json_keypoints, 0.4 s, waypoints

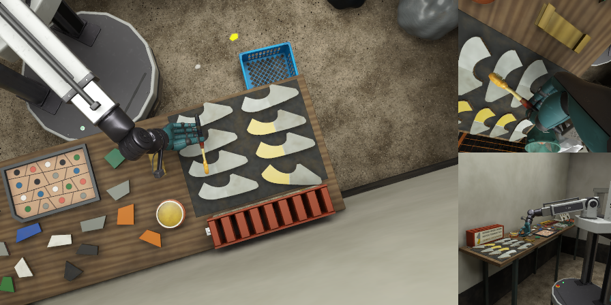R 660 -83 893, 76 55 -33, -38 -2 -92, 5, tips 16 36 122, 21 58 122, 5 55 123, -12 54 119, -27 53 107. Base. Camera 809 -178 2144, -4 8 -100, 90 44 0
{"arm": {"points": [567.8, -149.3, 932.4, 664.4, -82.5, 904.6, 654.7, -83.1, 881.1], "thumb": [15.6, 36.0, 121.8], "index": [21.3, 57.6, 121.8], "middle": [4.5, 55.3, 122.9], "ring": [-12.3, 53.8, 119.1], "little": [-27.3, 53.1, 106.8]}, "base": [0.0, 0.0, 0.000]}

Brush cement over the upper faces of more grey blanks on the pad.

{"arm": {"points": [551.0, -244.0, 939.2, 644.0, -174.1, 908.2, 636.2, -174.8, 889.8], "thumb": [17.2, 52.7, 115.0], "index": [20.9, 51.4, 119.5], "middle": [4.7, 50.3, 120.8], "ring": [-12.7, 51.8, 118.6], "little": [-28.0, 53.6, 106.9]}}
